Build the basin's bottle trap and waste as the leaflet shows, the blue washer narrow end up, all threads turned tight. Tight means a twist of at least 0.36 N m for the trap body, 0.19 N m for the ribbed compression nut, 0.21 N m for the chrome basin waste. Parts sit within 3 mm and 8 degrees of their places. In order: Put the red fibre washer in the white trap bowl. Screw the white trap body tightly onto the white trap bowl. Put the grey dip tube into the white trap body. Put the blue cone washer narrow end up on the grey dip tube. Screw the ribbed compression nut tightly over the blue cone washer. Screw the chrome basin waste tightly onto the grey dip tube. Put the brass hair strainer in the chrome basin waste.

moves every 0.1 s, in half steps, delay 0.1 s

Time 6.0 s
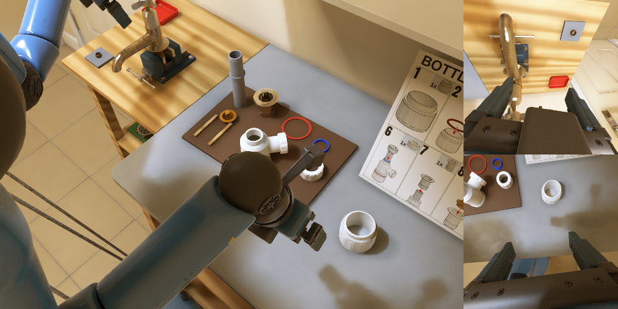C552 R509668342524594526578497437094e432633281 L411668497511591539435477573094e390634398

hold
R500500500497492495500 L499490496
R502502502494478489500 L498474490
R501506504489460480500 L501460480500502502500
R501508504480442473500 L506452471502508502500
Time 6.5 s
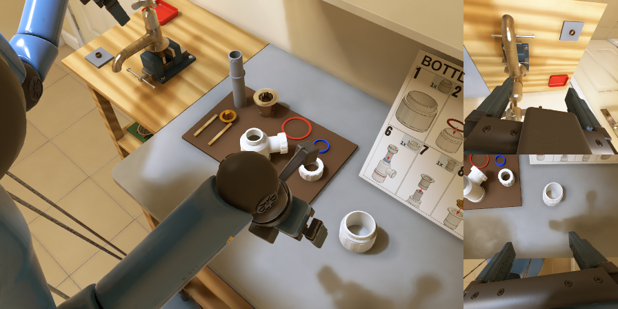C552 R510669342526593525584490447094e432632281 L411664496511591539436477573094e390634398

R503508507473430466500 L525450455501520506500
R505508507471426463500 L550450439502534512500
R505510507467426463500 L571458430504544517500
R505510507465426464500 L586474428501552518500
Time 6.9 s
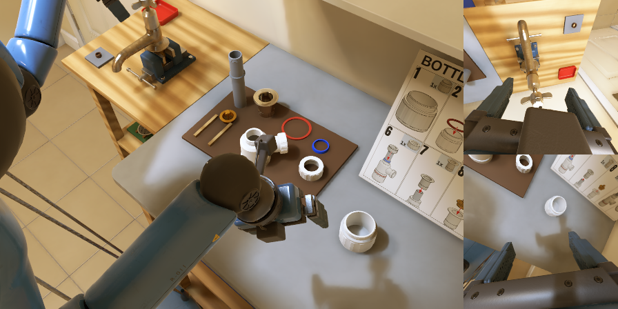C552 R510671344538590523592461501094e431631277 L418653485512591539452471583094e391635394

R503508507463426466500 L593488431500556516500
R505508507459426464500 L597502434500560516500
R505508509457428463500 L601514436500560514500
R503508509455430465500 L602524440500560514500
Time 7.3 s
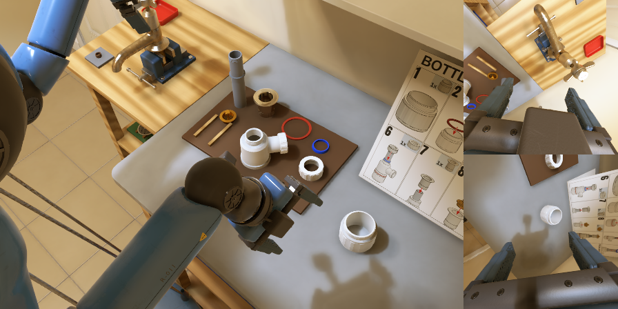C552 R511673345549584522561449561094e431630272 L439652469515593533496467594094e392635390

R503508507452432467500 L601532446502562514500
R503508507450432466500 L601538448504562513497
R505508507448434466500 L600544452506560513500
R505508509446436468500 L600548454506558513496
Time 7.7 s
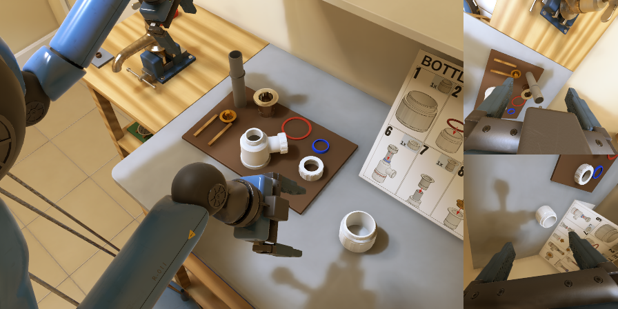C552 R512675347560577520506470595094e433630268 L461659458519594528541467585092e396635390

R503508509444438467500 L598550456508558515500
R503508509442440467500 L597550458511558518500
R503508507440442469500 L597552458513558518500
R505508507440442469500 L597550458515558520500
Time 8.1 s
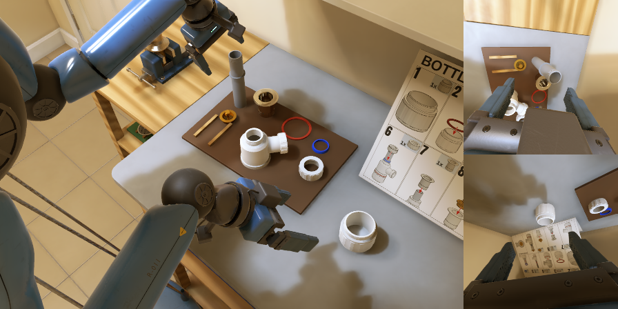C552 R513677349570569518459517590094e436630266 L482670448518595527577470556090e404633392

R505508507438444468500 L597548458517558525500
R503508507436446468500 L596546456518558527497
R503508507434448468500 L591542457520556527500
R503508507432452468500 L587538458518552527500
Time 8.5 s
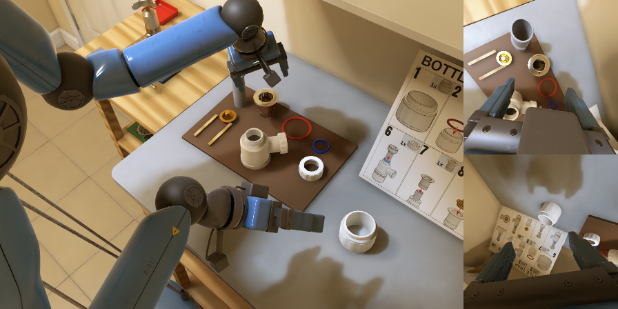C552 R514678350578560518439565546094e439630266 L503680439512594533598483514090e418629394

R503508507430454469500 L572530466515542524497
R503508507430456469500 L550520477511528518500
R503508507428456469500 L526510486507516509500
R503506509426460469500 L509502493
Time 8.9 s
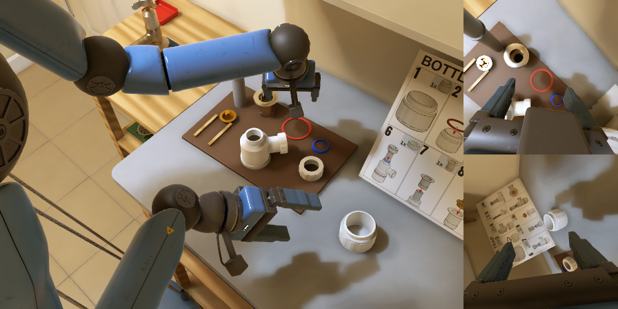C552 R515680352585550517453587483094e442631267 L517686432506591540599500485087e435621393

R501506508426462469500 L500500500500502500500
R501506506426464471500
R501506504445476478500
R502502502475490490500
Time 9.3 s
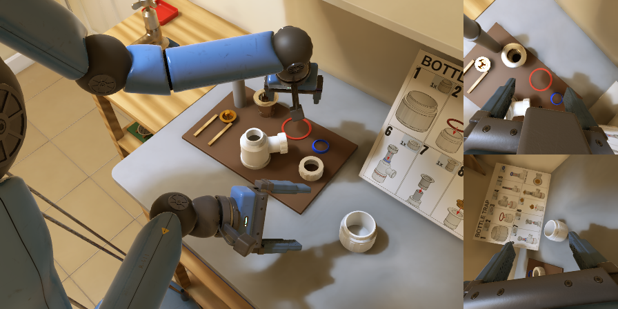C552 R515682353590539517484569429094e444632270 L517686432507591540599500483087e436621392

hold
hold
R498500500496498497500
R500504502468488487500 L498498500498500500500
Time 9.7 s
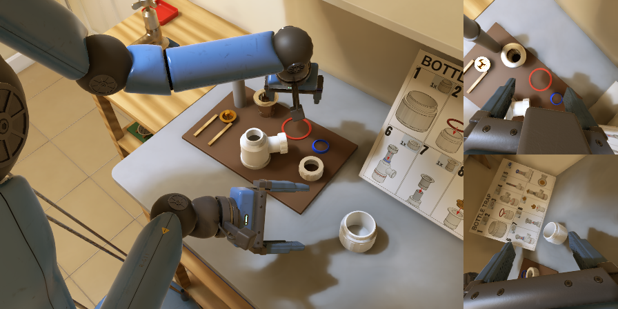C552 R515682354591538517487564425094e445632270 L518687432507591540599500484087e436621392

R501508504439478477500
R501508506428476471500
R501506506429478471500
R501504504444484480500
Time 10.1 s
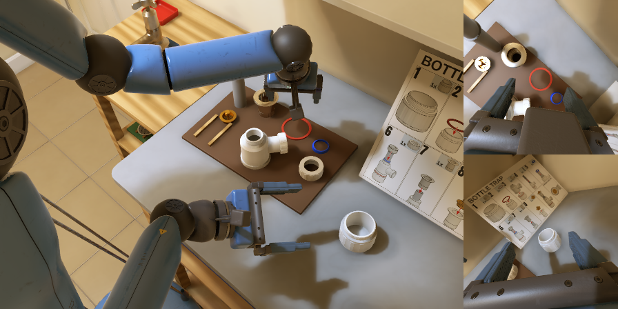C552 R515684355594529517509525404094e446633273 L517686432507592539599500484087e436621392

R502502502464490486500
R500500502481494493500
hold
hold
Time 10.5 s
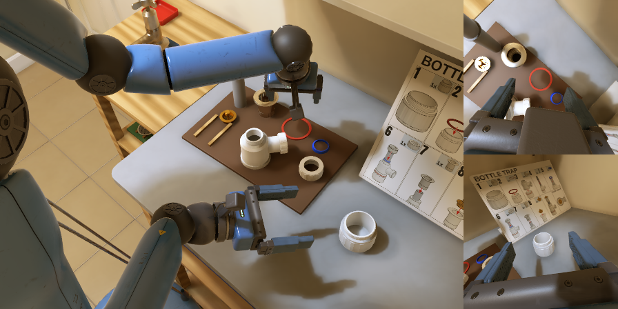C552 R516684355596524517517500402094e447633275 L517686432507592539599500484087e436621392

hold
R500506500 L500504500
R500518500e500518502 L500518500e502516500
R500532500e500534500 L500534500e502534500
R500544500e500542502 L500544500e502542500
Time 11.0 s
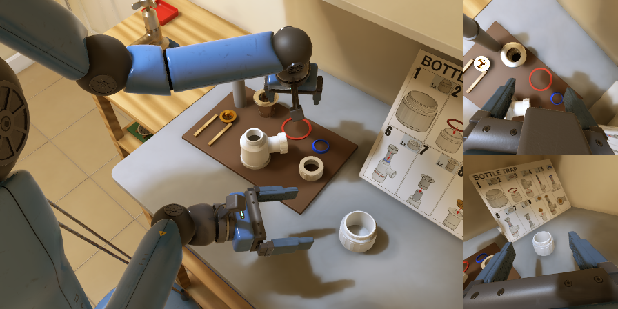C552 R516686355596524517517500401094e447635276 L517688432507592539599500484087e436622392

R500548500e501542504 L500548500500498500500e504538501
R500544500e500540502 L500544500e502538500
R500534500e500540498 L500534500500500500500e500540500
R500522500e499534494 L500520500e498538500
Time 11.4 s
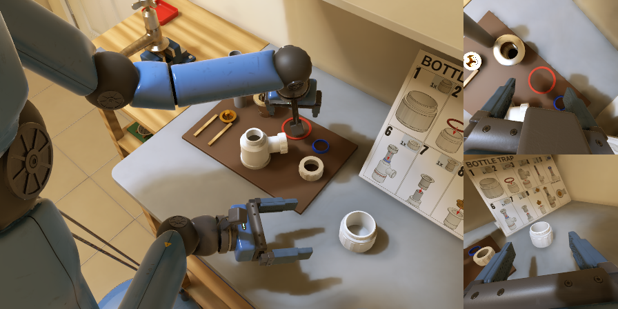C552 R516696355596524517517500401094e447644276 L517699432506592539599500484087e437631393

hold
hold
hold
hold
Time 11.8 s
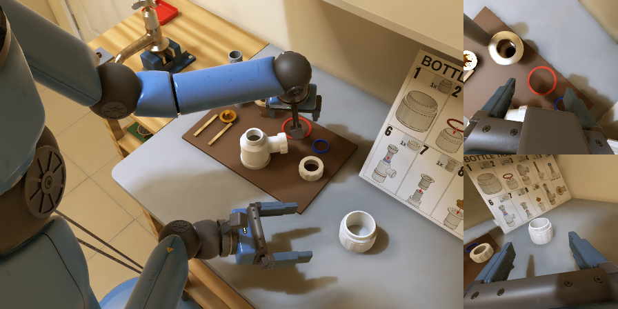C552 R516699355596524517517500401094e447648275 L518701432506592539599500484087e436635393

R500500500
L502506502
L507520509
L510536516
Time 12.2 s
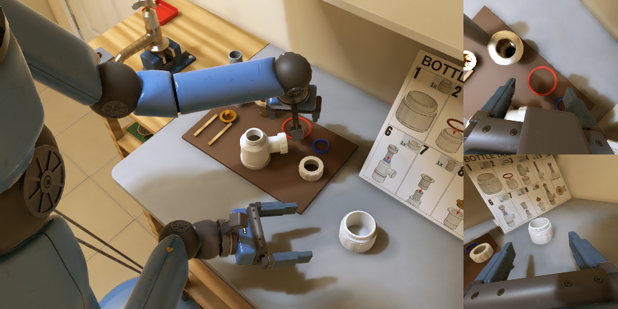C552 R516699355596524517517500401094e447648275 L518703433506592539599500484087e437635393

L509550520
L508556517
L504544513
L501526508
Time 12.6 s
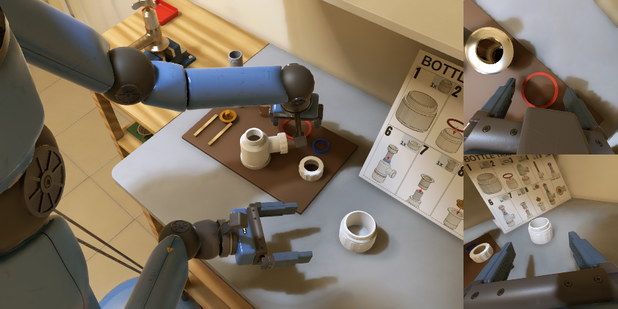C552 R516699355596524517517500401094e447648275 L520713436506592539599500484087e443630395

L499510504
L500502500
hold
L500500500502502500480
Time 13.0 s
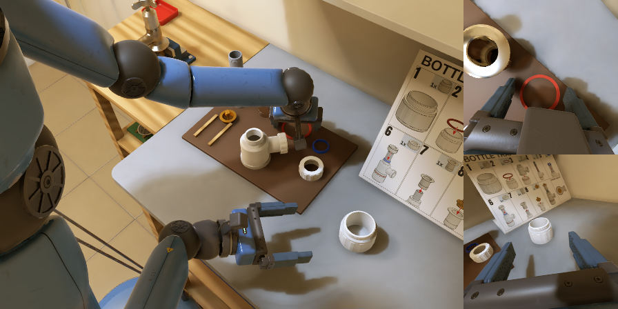C552 R516699355596524517517500401094e447648275 L520716437506592539599500484087e446628397

hold
L500500500500500500500
hold
L498500500
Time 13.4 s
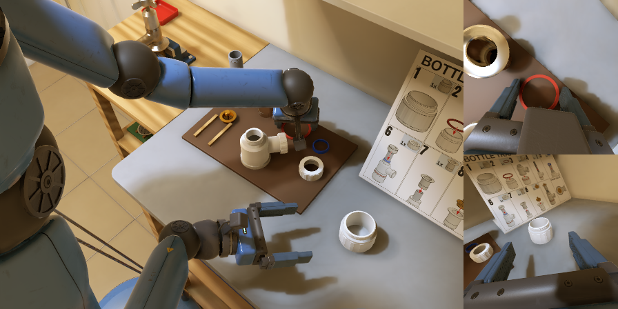C552 R516699355596524517517500401094e447648275 L520716437507591540599500484071e446628396

hold
hold
hold
R499500510502494502500 L502486498
R497500520503488505500 L505472495498504500500
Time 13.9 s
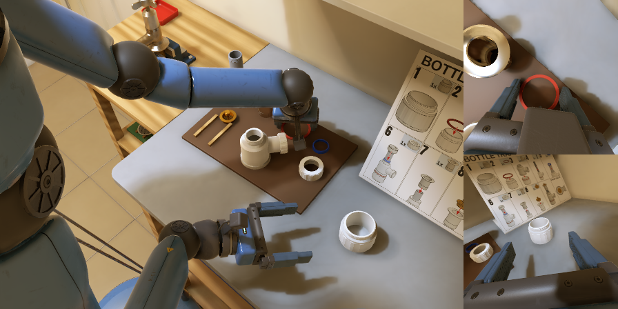C552 R516699355596524517517500401094e447648275 L520716437507591540599500484071e445628396

R498500526505484509500 L519464481494516497500
R498500530505482509500 L534464463488532496500
R477500529502486502500 L550466437485550494500
R458498524497492493500 L559468414485564492500
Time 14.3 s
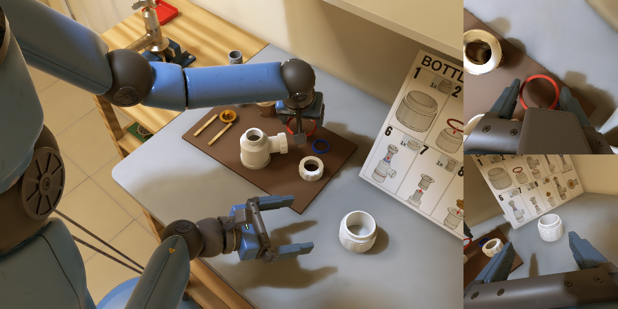C552 R515699361592529528528504404094e446648274 L524709433513593534596498471071e442631395

R459498518497496491500 L554472399489568492500
R470498512497500493500 L545476391491568493500
R483498506 L535480388497566493500
R494500501500500498500 L527482387503562494500
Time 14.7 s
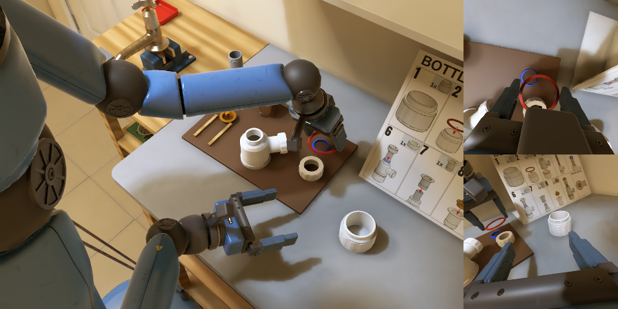C552 R507699365592525531531501405094e450648276 L535703411530594515570489429071e440633390

L521486386505558497500
L519488386507556497500
L521490386510556498500
L523492390513554496500
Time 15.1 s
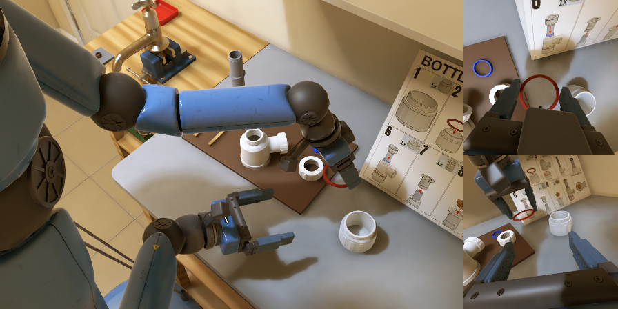C552 R506699365592524531531501405094e450648276 L541699386537593503531490405071e440634383

L523496402511550496500
L520500420509542495500
L516506448505526497500
L508512475502514498500
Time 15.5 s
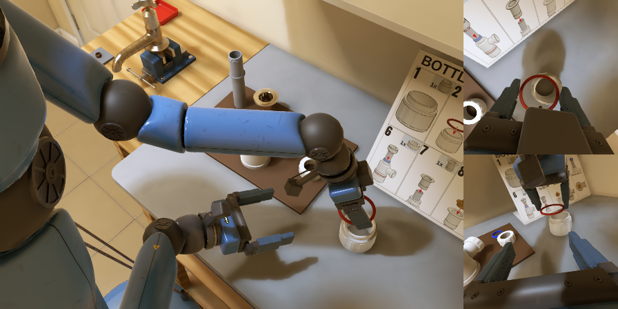C552 R506699365592524531531501405094e450648276 L546698364540592496493499400071e444630376

L503508490
L500504498
hold
hold
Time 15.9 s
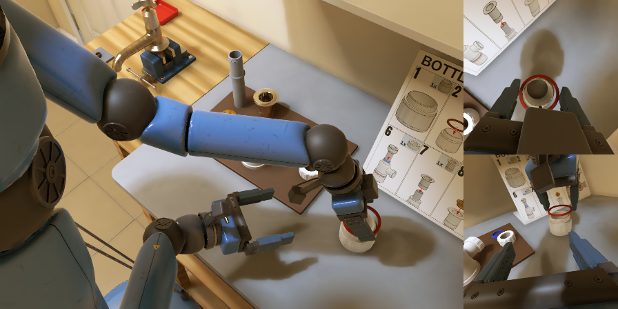C552 R506699365592524531531501405094e450648276 L547700361540592495487500401071e446628374

hold
L500502502
L499506504500500502500
L499508504
L500508502
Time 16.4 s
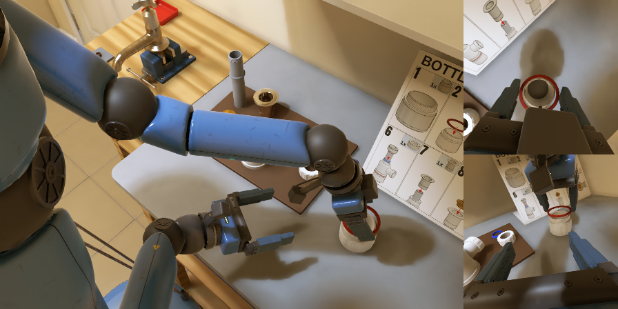C552 R506699365592524531531501405094e450648276 L547701361539592495487500401071e447628374

L500508500
L498510498
L498510498
L500510500
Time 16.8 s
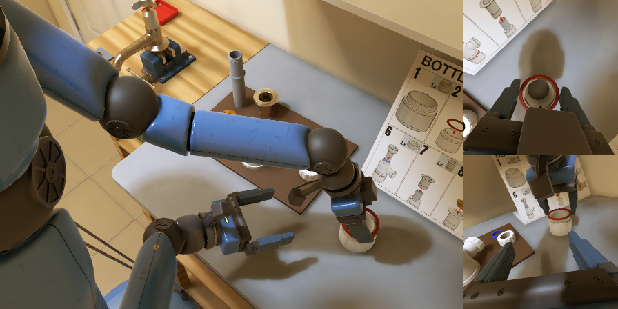C552 R506699365592524531531501405094e450648276 L547704361539592495487500401071e447627374

L500510500
L500510500
L500510500
L500508500
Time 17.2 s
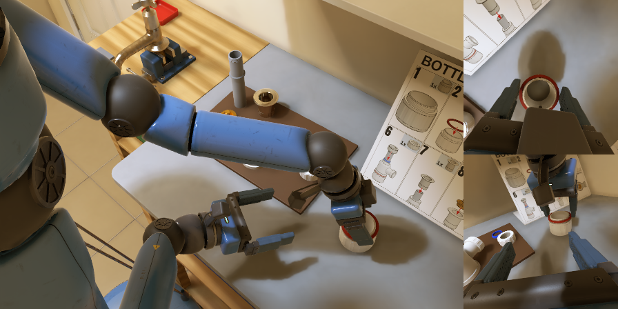C552 R506699365592524531531501405094e450648276 L547706361539592495487500401071e448626374

L500504500
hold
hold
L500500500500500500517
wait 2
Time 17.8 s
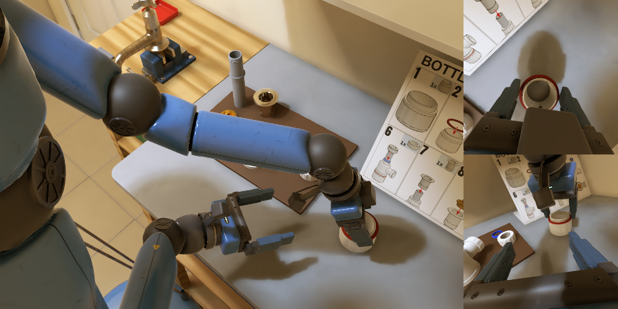C552 R506699365592524531531501405094e450648276 L547707361539592495487500401071e449626374

hold
hold
hold
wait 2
R502500500 L492484501
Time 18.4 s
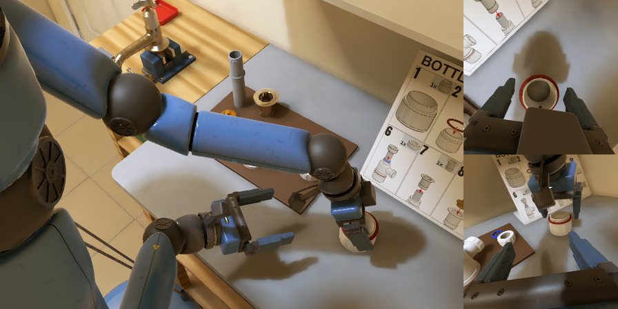C552 R506699365592524531531501405094e450648276 L547707361539592495487500401088e449626374

R504500499 L485468506500496500500
R507500497 L477468519493482503500
R509500497502500502500 L473474532485464506500
R512502498 L467480548478442509500
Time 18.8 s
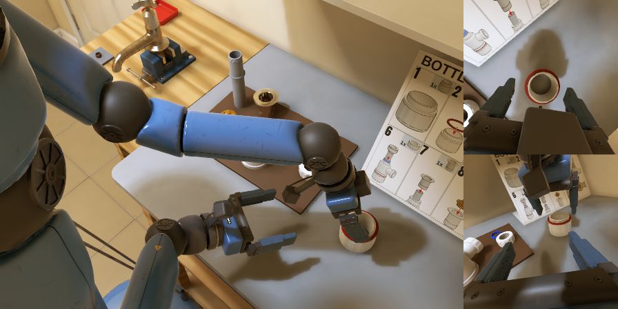C552 R508699365592524531531501405094e450648276 L543701364538592495497496400088e443631375

R515504496502500502500 L463484559474426510500
R517504494 L459486561473420508500
R519504495504500503500 L457488558473418508500
R521504493 L455488556473416508500
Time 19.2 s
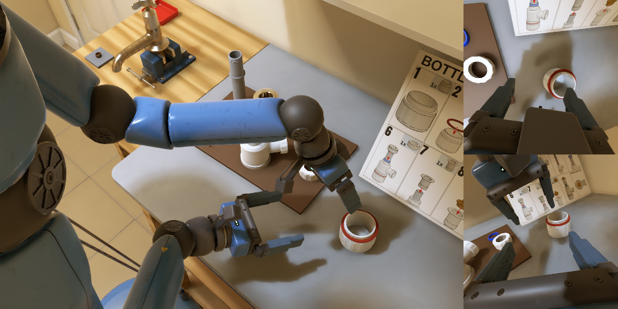C552 R511700364592525531531503405094e448648275 L534697377535594497551479416088e435637380

R522504491502502502500 L454488552475416506494
R526506492502504502500 L452492549477416507500
R527508492502504500500 L452492547477416507488
R527510492502504500500 L453490545477416507500
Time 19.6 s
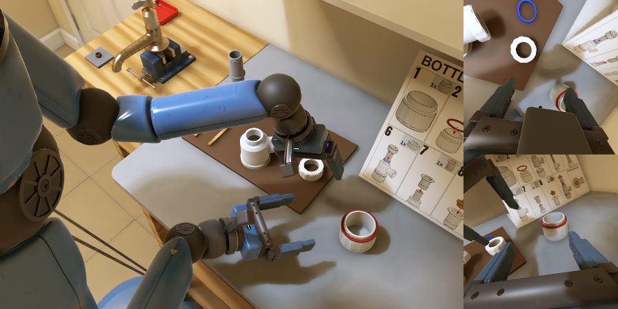C552 R517701362592526530530506405094e446648276 L524695388531595500590470469088e427641384

R527510492500508500500 L453490545478414509482
R526510492496510497500 L451492543478414509500
R523508493495510495500 L451494541480416509495
R521508495495510495500 L451494541482416513500
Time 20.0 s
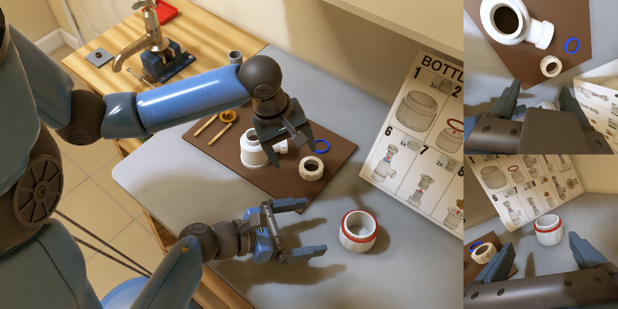C552 R523704360594525524524504403094e446649280 L513693398525597502590476535065e421644386

R519508497494508497500 L452492539484414514497
R517508494496506499500 L451492541486414514500
R515504496498504500500 L453494542487414516500
R510504498498504500500 L456494540489418517500
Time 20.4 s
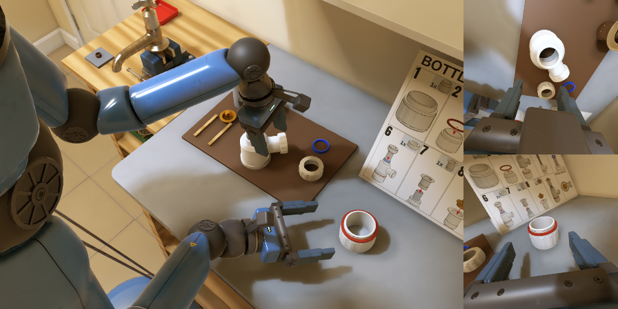C552 R527705359595524518519500402094e447650284 L502691407513599502551491586062e417645388

R509504497 L460494536491424517500
R508502499 L470496528496442514500
L481498517499462510500
R502500498 L491498509499480506500
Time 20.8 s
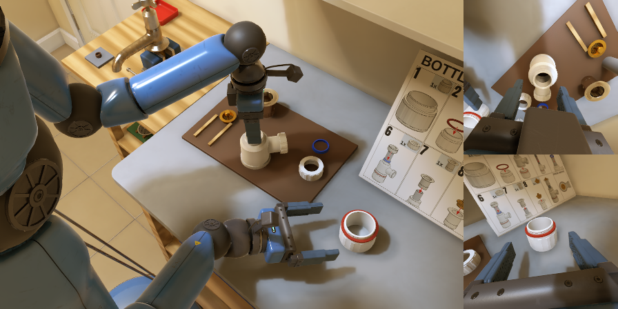C552 R529706359596524517517500402094e447650286 L495691414502600501503499600062e418644391

R500500498 L496498501
hold
L500500500
R502500500 L500504500
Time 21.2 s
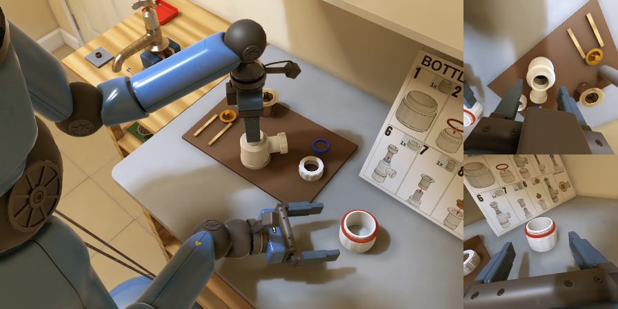C552 R529706359596524517517500402094e447650286 L494690415500600500498500600062e418644392

R512508502500502500500 L502520500
R521514505 L502536498
R531518507 L502540498
R540520506 L500536500
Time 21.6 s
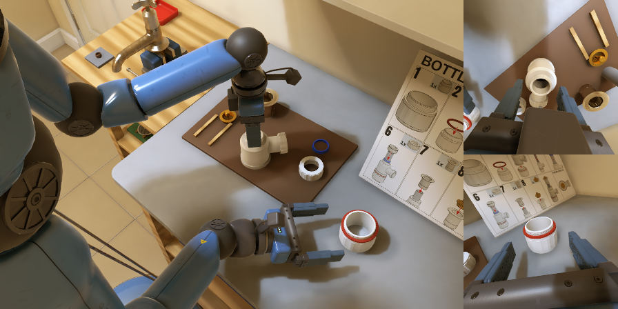C552 R532708360596524516517500401094e448650289 L494696415500600500498500600062e418644391

R540516506 L500520500
R536512505
R532508505
R526506504
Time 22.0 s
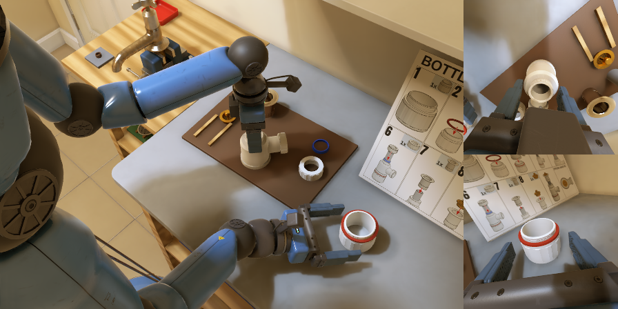C552 R541712361596524516517500401094e451650296 L494700415500600500498500600062e418644391

R514502502
hold
hold
R500500500500500500464 L498500500500500500466
hold
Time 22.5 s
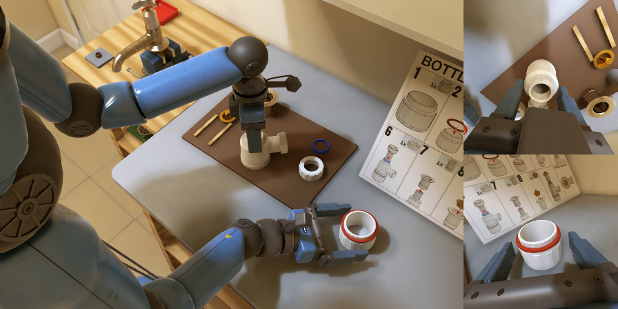C552 R544713361596524516517500401094e453650298 L494700415500600500498500600062e418645391

hold
hold
hold
hold
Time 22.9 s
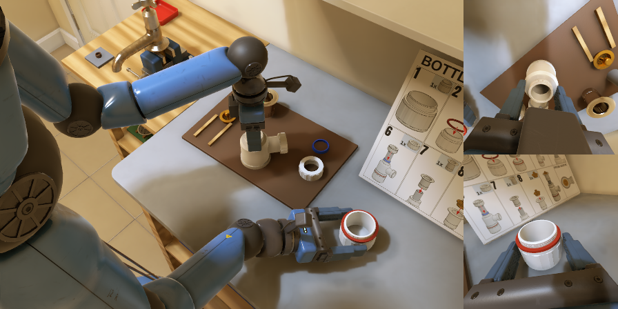C552 R544713361596524516517500401069e453650298 L494700415500600500498500600046e418645391

hold
hold
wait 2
L503484496500502498500
L509470491501504494500
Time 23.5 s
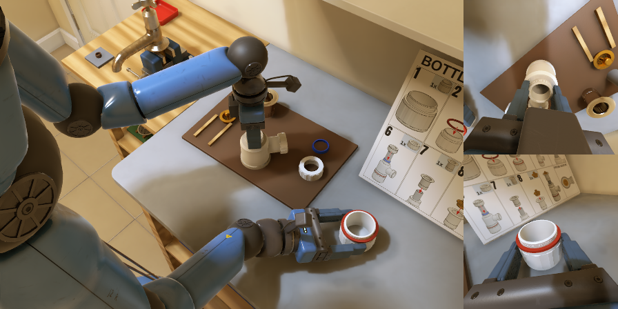C552 R544713361596524516517500401068e453650298 L494699415500600500498500600040e418645391

L530462474502512488500
L551458455503522480500
L570454438504530472500
L582454425506534471500
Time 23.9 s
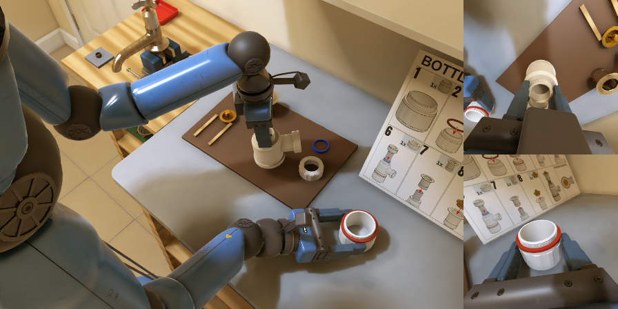C552 R544713361596524516517500401068e453650298 L502691407512599502510497599040e418645390

L585454420508536477500
L583456419508538485500
L579458417509540495500
L577458417509540505500
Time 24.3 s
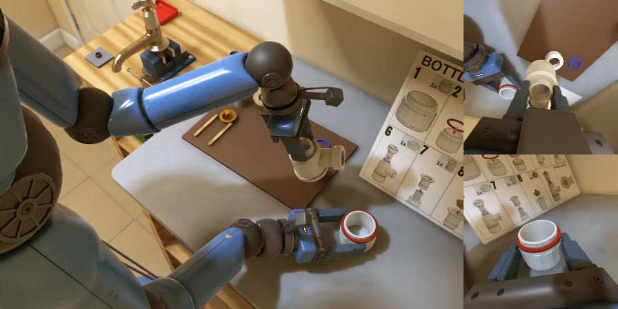C552 R544713361596524516516500401068e453650298 L521681390527596502537488592040e425642385

L574460414508540517500
L569462415505538523500
L558468426503532523500
L546474438501526522500
